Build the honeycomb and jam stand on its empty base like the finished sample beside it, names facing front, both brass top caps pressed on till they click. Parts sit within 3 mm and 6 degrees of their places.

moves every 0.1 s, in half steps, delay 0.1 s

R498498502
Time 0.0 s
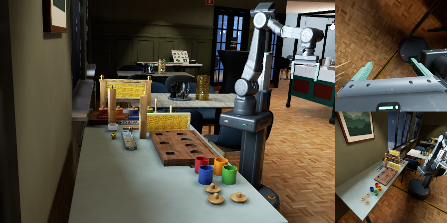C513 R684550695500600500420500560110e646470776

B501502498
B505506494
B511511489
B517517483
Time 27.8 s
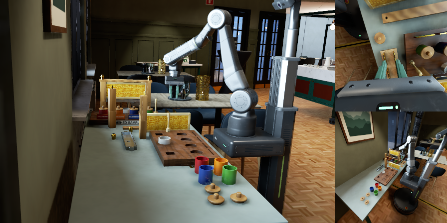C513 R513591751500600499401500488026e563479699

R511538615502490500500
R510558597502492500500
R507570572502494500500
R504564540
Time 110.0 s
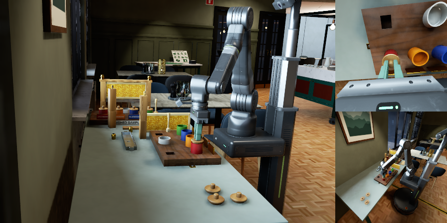C513 R536607588500600500481500598014e579478631

R500508502
hold
R502500502
hold
hold
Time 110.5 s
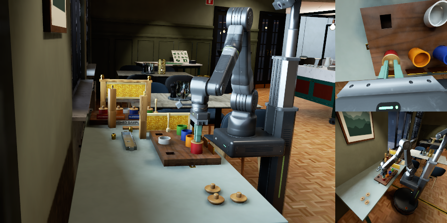C513 R536608588500600500481500598014e579479631

R500500502500500500515
hold
hold
hold
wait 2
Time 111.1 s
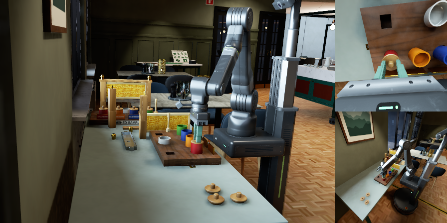C513 R536608588500600500481500598029e579479631

R502494502
R502476502
R500456494500500500507
R503446468
R505448438
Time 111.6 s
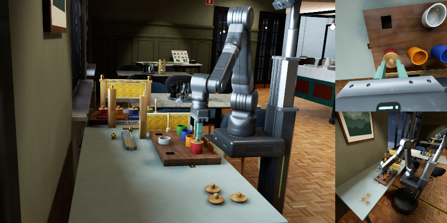C513 R536603588500600500481500598029e580477633

R506466410
R509488392
R509502384
R509508384
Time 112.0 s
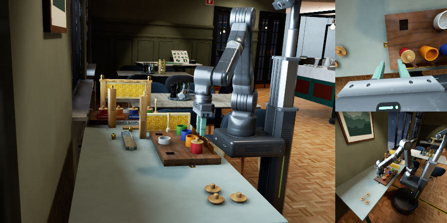C513 R538596565500600500481499598036e581482623

R509510386
R509510386
R507510386
R507512386
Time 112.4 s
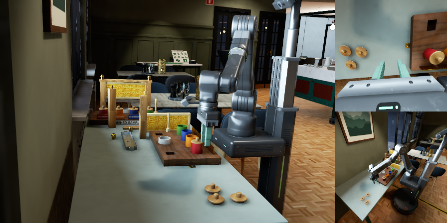C513 R540598539500600501481499598036e580493606

R509512386
R509512386
R509518388
R509526390
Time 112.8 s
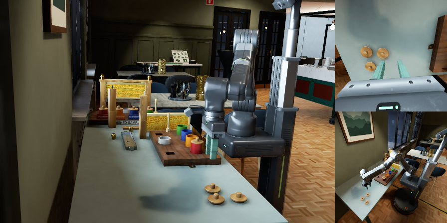C513 R542601514500600501481499598036e580510588

R508538400
R505548418
R502548454
R503540484
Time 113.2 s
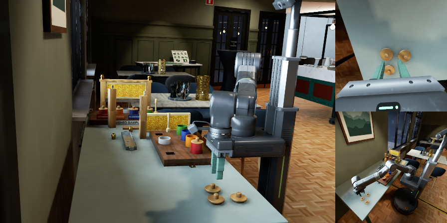C513 R544611493500600501481499598036e580531576

R502518498
hold
hold
R500518502
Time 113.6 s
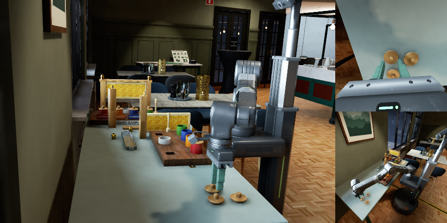C513 R544615492500600500481500598036e580533575

R500538502
R502546502
R502536502500500500471
R502520502
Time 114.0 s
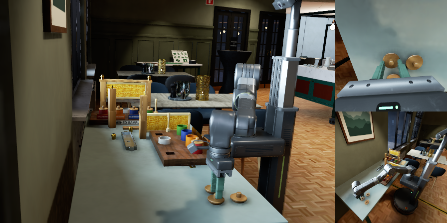C513 R544624492500600500481500598036e579537573

hold
hold
hold
hold
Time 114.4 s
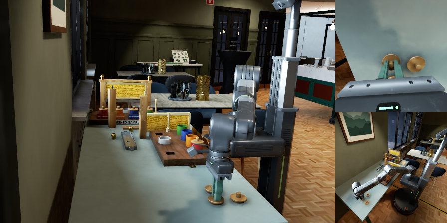C513 R544625492500600500481500598014e579537573

R500494504
R500472506
R499448514
R498434546
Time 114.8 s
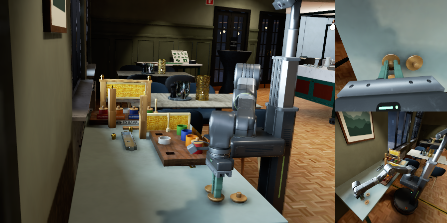C513 R544619493500600500481500598014e579533575

R495432582
R491440606
R489458620
R491470624
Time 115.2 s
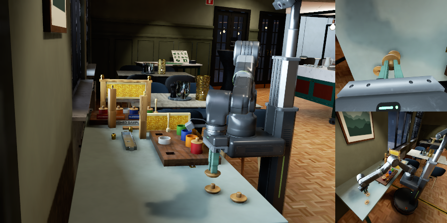C513 R541607515500600500481500598014e579509590

R491476626
R489478626
R489478626
R489478626
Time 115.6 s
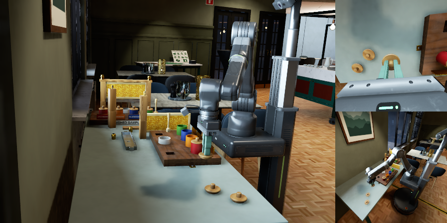C513 R539602542500600500481500598014e579492608

R489478626
R489478626
R491478626
R491478626
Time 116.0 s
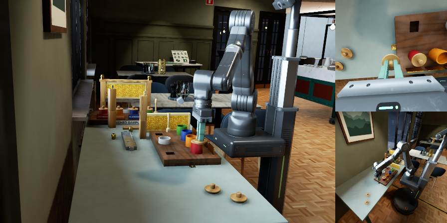C513 R536598570500600500481500598014e580480626

R489480624
R489484624
R489490624
R489508612
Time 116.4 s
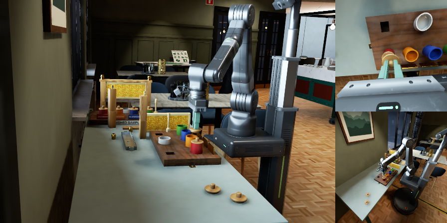C513 R533594597500600500481500598014e583473644

R490528592
R494542556
R497542522
R500526504
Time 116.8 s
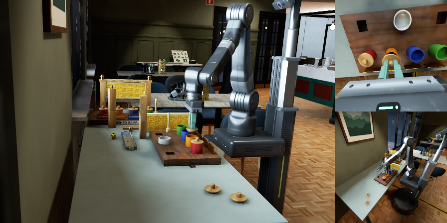C513 R532602610500600500481500598014e581473645

hold
hold
hold
R500502500
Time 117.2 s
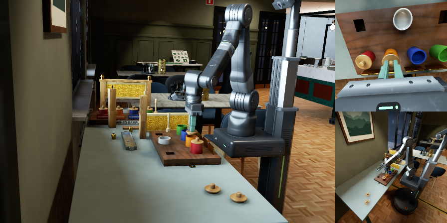C513 R532603610500600500481500598014e580474644

R500506500
R502510502
R502510502
R502510500
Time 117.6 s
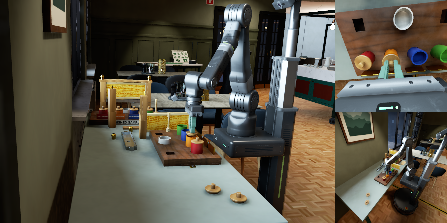C513 R532605610500600500481500598014e579474643

R500508500
R500508502
R500508502
R502508502
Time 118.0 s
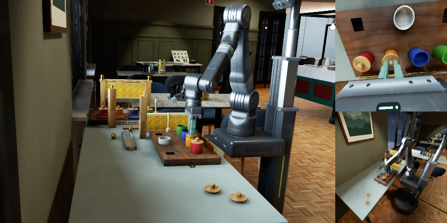C513 R532607610500600500481500598014e578475642

hold
hold
R500502500498500500515
hold
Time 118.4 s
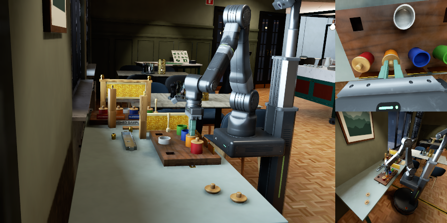C513 R532608610500600500481500598014e578475641

R500502500500500500500
hold
R500500502
R500486502
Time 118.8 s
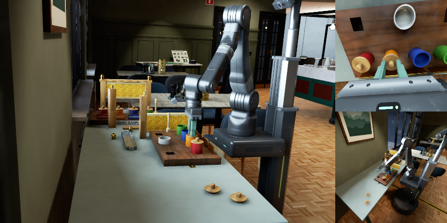C513 R532608610500600500481500598029e577475641

R500464500500500500507
R503448478
R508444448
R510458416
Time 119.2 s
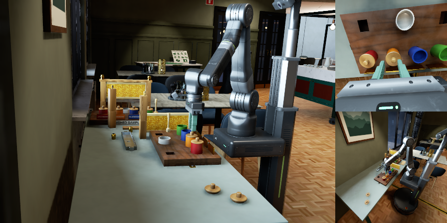C513 R532598605500600500481500598036e582473645

R511478394
R513496384
R513506382
R513510382
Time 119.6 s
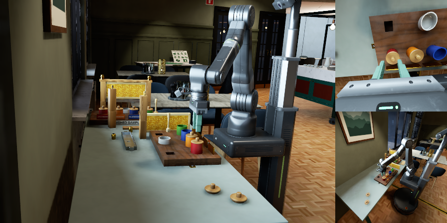C513 R535596580500600501481499598036e581477633

R513512382
R513512382
R513510382
R513510382
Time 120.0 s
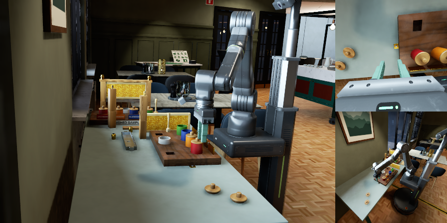C513 R538599553500600501481499598036e580486615

R515512383
R515516383
R513518384
R511530392
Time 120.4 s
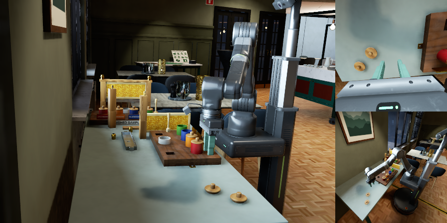C513 R542602526500600501481499598036e580500598

R510546404
R509552432
R505548468
R500530492
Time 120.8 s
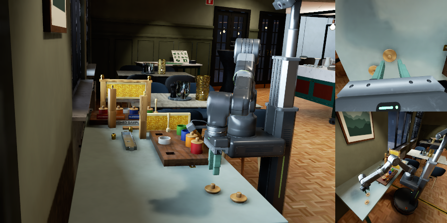C513 R544613511500600501481499598036e580514586

hold
hold
hold
R502502502
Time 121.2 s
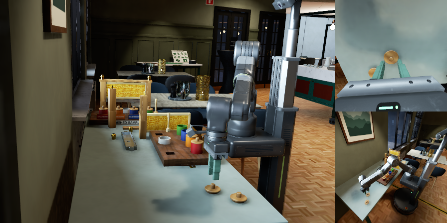C513 R544615511500600500481500598036e580514586

R502520502
R502538502
R500542502
R500536502498500500471
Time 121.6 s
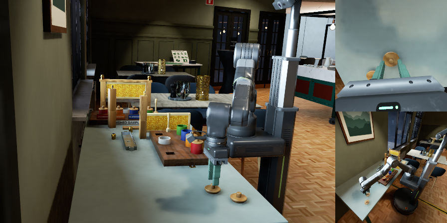C513 R544622511500600500481500598036e579518583

R502520502
R502504502
hold
hold
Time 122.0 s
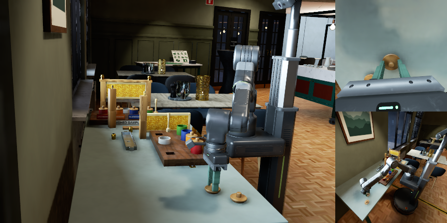C513 R544625511500600500481500598026e579519583

hold
R500494502
R500476504
R500452510
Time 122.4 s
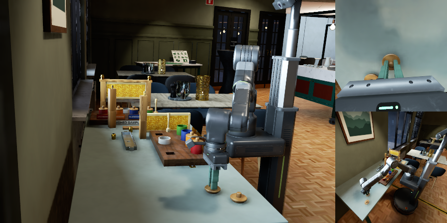C513 R544623511500600500481500598014e579518584

R499430534
R493418562
R490426588
R487446606502500500500
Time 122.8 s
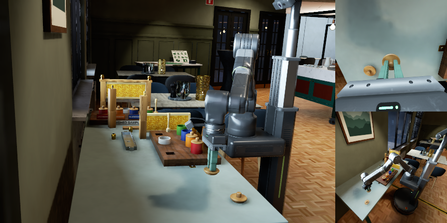C513 R542607523500600499481501598014e580503595

R487460614
R487470616
R487478618
R485482619
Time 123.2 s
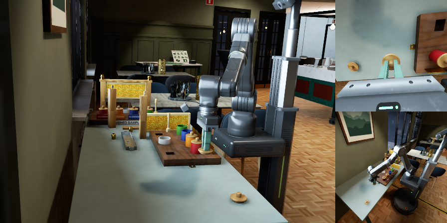C513 R539600548500600500481500598014e580488612

R485484619
R487486620
R487486620
R485486619
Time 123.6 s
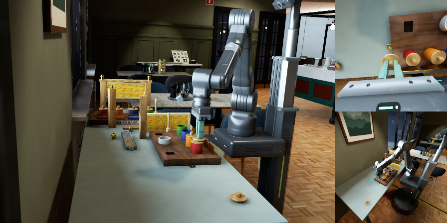C513 R535598571500600500481500598014e580481625

R485486621
R487486620
R487486620
R485488619
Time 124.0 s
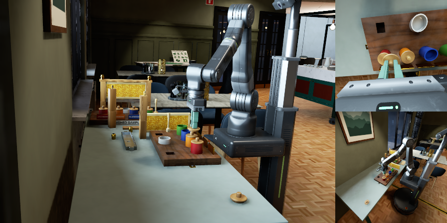C513 R531594601500600499481501598014e583473646

R485492619
R485500617
R488518604
R488536584
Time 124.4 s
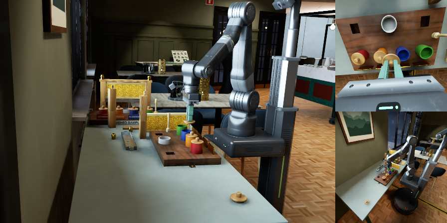C513 R528595626500600499481501598014e585470656

R492544548
R497542518
R500524502
R500508500
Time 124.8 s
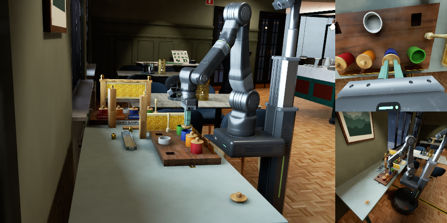C513 R527603632500600500481500598014e580472654

hold
hold
hold
R500502500
R502508500
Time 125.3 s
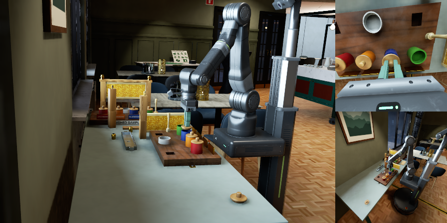C513 R527604632500600500481500598014e579472654

R502510502
R502510502
R500510500
R500508500
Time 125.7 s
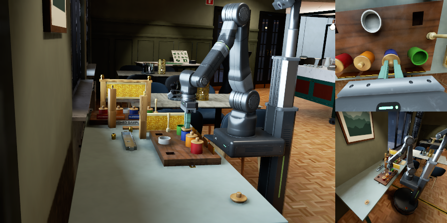C513 R527606632500600500481500598014e578473652

R500508500
R502508502
R502506502
hold
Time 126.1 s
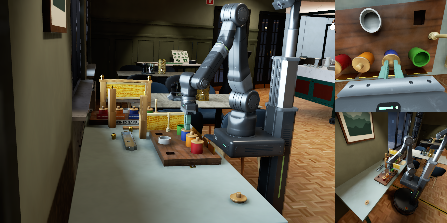C513 R527608632500600500481500598014e576473651

R500502500
hold
hold
R500500500
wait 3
R500500502500500500515
hold
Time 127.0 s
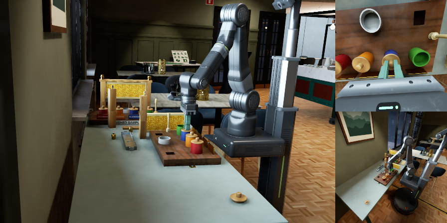C513 R527608632500600500481500598014e576473651

hold
hold
R502496500
R502480500
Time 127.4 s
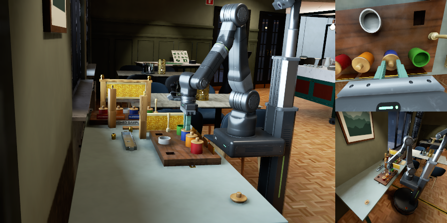C513 R527608632500600500481500598029e576473651

R502458496500500500507
R507446470
R517446441
R524462411
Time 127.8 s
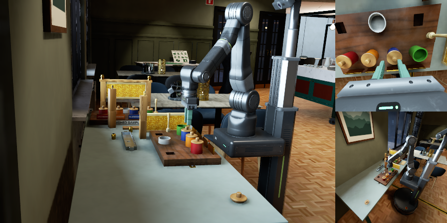C513 R528599628500600500481500598036e582471655

R527482393
R529496385
R529504383
R529508383
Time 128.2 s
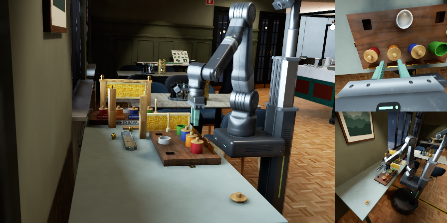C513 R535595601500600501481499598036e585473646

R529510383
R529510383
R529510383
R529510385
